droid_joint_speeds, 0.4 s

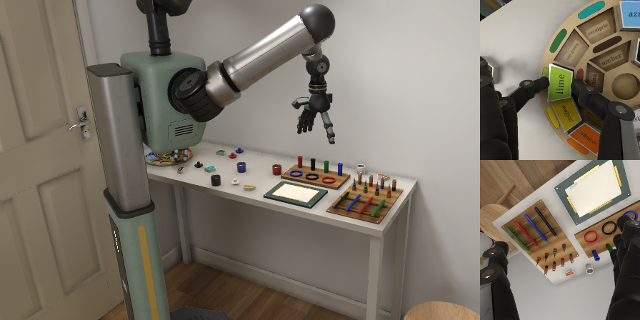R joints 125 28 -123 106 -66 25 74, 523 -154 274, 0 0 -100, 0 100 0, 126, tips 0 -75 145, 23 74 147, 0 74 147, -23 74 147. L joints 64 84 -95 91 -83 6 1, 243 547 35, -42 -12 -90, 5 99 -15, 25, tips 0 22 145, 23 -88 140, 0 -20 147, -23 -82 142. Torso joints 762. Base. Camera -399 -1347 797, 43 82 -38, 88 -48 -6

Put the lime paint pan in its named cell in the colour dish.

[0.00, -0.01, 0.00, 0.00, 0.00, 0.00, 0.00, 0.00, 0.000, 0.000, 0.000, 0.000, 0.000, 0.000, 0.000, 0.000, 0.000, 0.000, 0.000, 0.000, -0.01, -0.01, 0.00, 0.12, 0.01, -0.20, 0.21, 0.93, 0.000, 0.000, 0.000, 0.000, 0.000, 0.000, 0.000, 0.000, 0.000, 0.000, 0.000, 0.000, 0.000, 0.000, 0.000, 0.000]
